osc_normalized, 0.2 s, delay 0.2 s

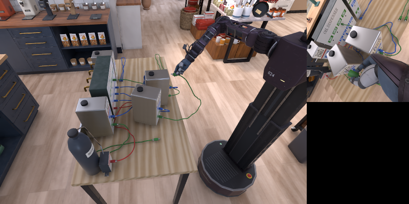R 469 -378 1211, 77 53 -35, 12 -66 -74, 6, tips 15 26 104, 13 51 105, 5 38 52, -8 36 47, -18 35 43. Base. Camera 974 321 1830, -31 -63 -71, -89 45 0

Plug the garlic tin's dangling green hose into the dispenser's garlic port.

[0.003, -0.001, -0.003, 0.000, 0.000, 0.000, 1.00, 0.000, 0.000, 0.000, 0.000, 0.000, 0.000, 0.000, 0.000, 0.000, 0.000, 0.000, 0.000, 0.000, 0.000, 0.000, 0.165, -0.100, 0.001]
